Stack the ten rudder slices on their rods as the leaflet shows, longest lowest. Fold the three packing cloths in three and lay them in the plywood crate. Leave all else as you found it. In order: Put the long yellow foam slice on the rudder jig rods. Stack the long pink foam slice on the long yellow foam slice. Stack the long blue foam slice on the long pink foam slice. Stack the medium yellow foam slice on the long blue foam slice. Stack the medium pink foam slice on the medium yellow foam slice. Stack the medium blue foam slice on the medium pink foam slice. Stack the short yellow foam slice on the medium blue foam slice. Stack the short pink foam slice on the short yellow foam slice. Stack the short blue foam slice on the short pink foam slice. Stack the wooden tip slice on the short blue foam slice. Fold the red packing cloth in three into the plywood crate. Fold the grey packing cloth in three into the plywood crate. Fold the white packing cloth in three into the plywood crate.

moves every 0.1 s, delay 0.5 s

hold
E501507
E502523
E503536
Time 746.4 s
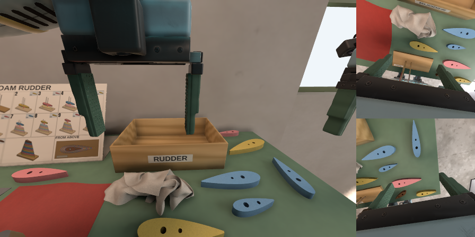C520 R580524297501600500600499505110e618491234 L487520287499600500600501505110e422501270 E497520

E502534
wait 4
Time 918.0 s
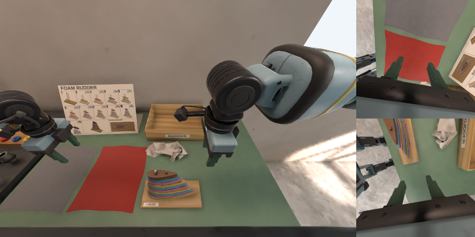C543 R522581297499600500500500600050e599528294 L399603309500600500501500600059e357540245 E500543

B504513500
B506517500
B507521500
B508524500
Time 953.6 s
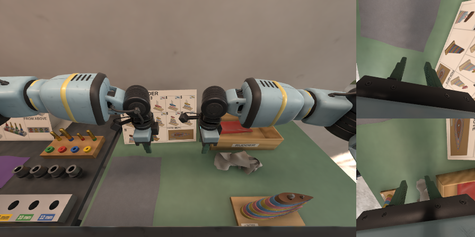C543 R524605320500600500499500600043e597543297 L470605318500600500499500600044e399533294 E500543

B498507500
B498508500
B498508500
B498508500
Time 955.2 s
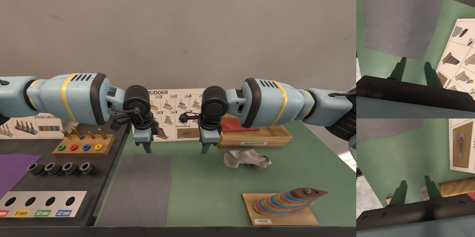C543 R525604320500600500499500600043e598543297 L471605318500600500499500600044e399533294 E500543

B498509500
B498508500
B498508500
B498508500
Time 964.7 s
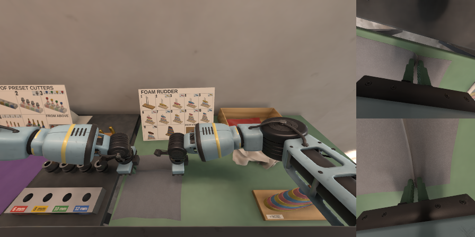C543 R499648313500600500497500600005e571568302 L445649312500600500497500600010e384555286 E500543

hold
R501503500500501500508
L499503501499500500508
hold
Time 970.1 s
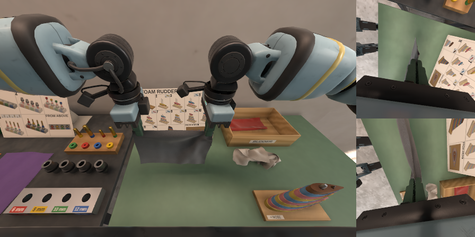C543 R524571312500600500497500600002e599527294 L470572310500600500497500600003e397516288 E500543

hold
hold
hold
hold
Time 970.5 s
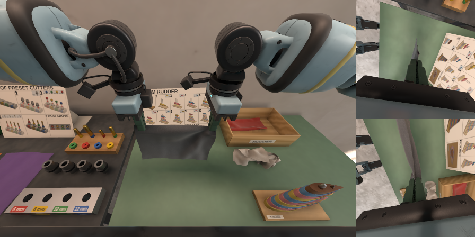C543 R525569313500600500497500600002e599526293 L471570311500600500497500600003e398515288 E500543

hold
hold
hold
hold
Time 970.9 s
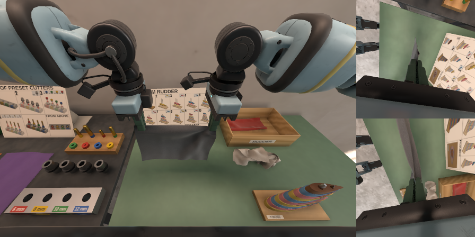C543 R525569313500600500497500600002e599526293 L471570311500600500497500600003e398515288 E500543

hold
hold
hold
hold
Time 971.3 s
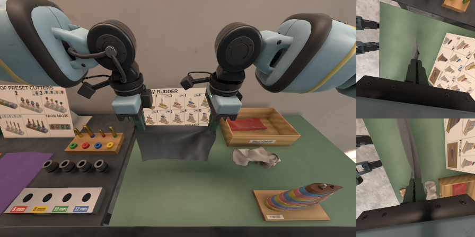C543 R525569313500600500497500600002e599526293 L471570311500600500497500600003e398515288 E500543

hold
hold
B500498500
B501496500
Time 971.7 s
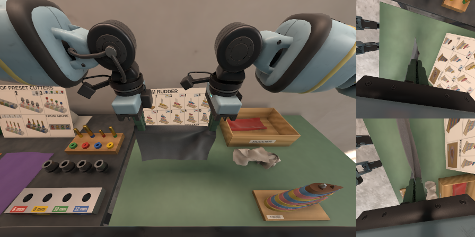C543 R525569313500600500497500600002e599526293 L471570311500600500497500600003e398515288 E500543

B502492500
R501500501 B503489500
B504486501
B504484501
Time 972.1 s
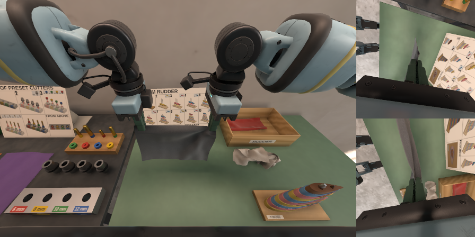C543 R525569313500600500497500600002e599526293 L471570311500600500497500600003e398515288 E500543

B505481501
B505478500
B506475500
B507473501
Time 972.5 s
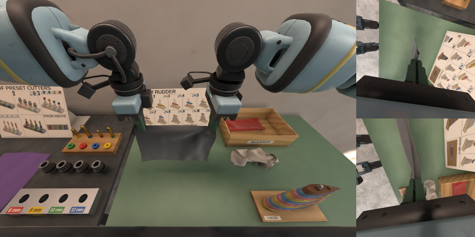C543 R525569313500600500497500600002e599526293 L471570311500600500497500600003e398515288 E500543

B507471501
B508469501
B508467501
B509466501
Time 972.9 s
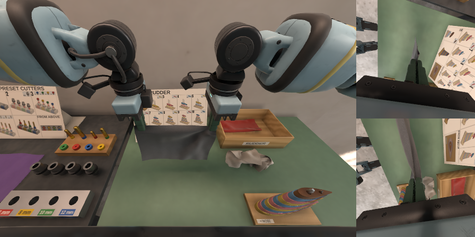C543 R525569313500600500497500600002e599526293 L471570311500600500497500600003e398515288 E500543

B509464501
R500500500 B509463501
B509462501
B510461501
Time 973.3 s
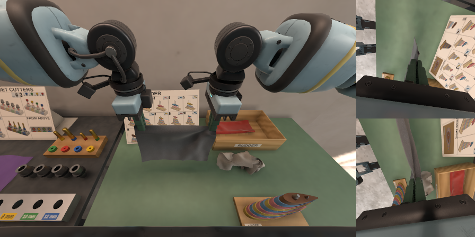C543 R525569313500600500497500600002e599526293 L471570311500600500497500600003e398515288 E500543

B510460501
B510460502
B510460502
B510461501
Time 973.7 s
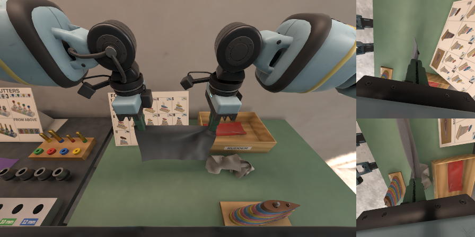C543 R525569313500600500497500600002e599526293 L471570311500600500497500600003e398515288 E500543

B510461501
B510461501
B510462501
B509463501
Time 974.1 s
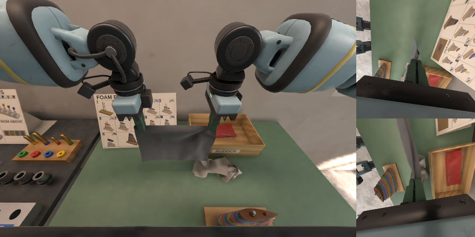C543 R525569313500600500497500600002e599526293 L471570311500600500497500600003e398515288 E500543

B509465501
B509466501
B508468501
B507469501
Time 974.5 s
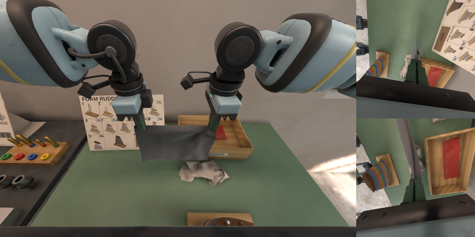C543 R525569313500600500497500600002e599526293 L471570311500600500497500600003e398515288 E500543

B507471501
B507474501
B506477501
B505479500
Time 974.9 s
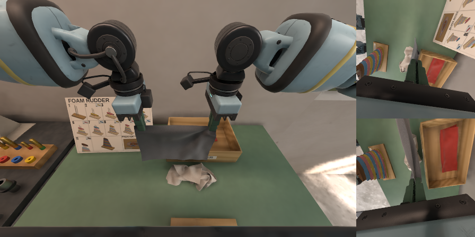C543 R525569313500600500497500600002e599526293 L471570311500600500497500600003e398515288 E500543

B504482500
B504484500
B503487501
B503490501
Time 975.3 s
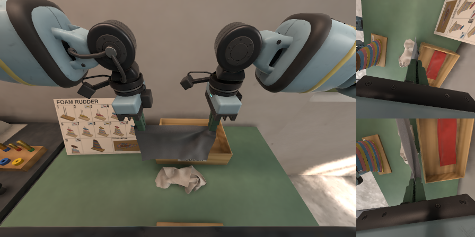C543 R525569313500600500497500600002e599526293 L471570311500600500497500600003e398515288 E500543

B502493500
hold
hold
hold
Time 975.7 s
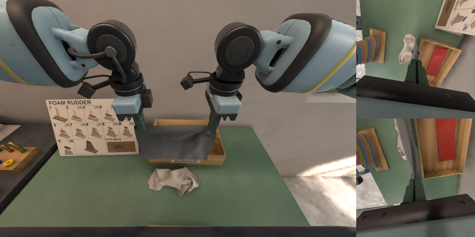C543 R525569313500600500497500600002e599526293 L471570311500600500497500600003e397515288 E500543

hold
hold
hold
hold
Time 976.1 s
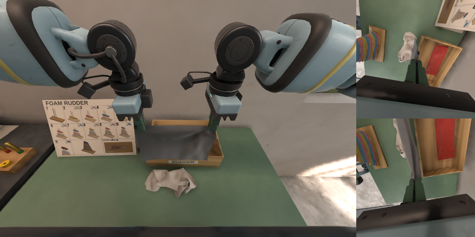C543 R525569313500600500497500600002e599526293 L471570311500600500497500600003e398515288 E500543

hold
hold
hold
hold
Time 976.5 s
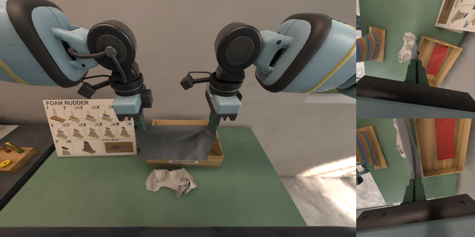C543 R525569313500600500497500600002e599526293 L471570311500600500497500600003e398515288 E500543

hold
hold
R501499506 L501499506
R502498514 L502498514
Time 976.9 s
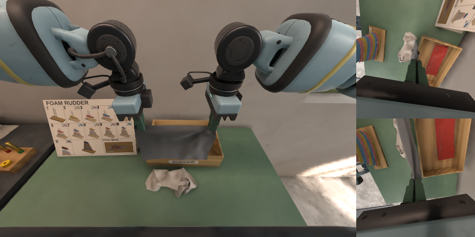C543 R525569313500600500497500600002e599526293 L471570311500600500497500600003e398515288 E500543

R504497524 L504496524
R505496532500501500500 L505495532500501500500
R505496537 L505496537
R504498540 L505497539
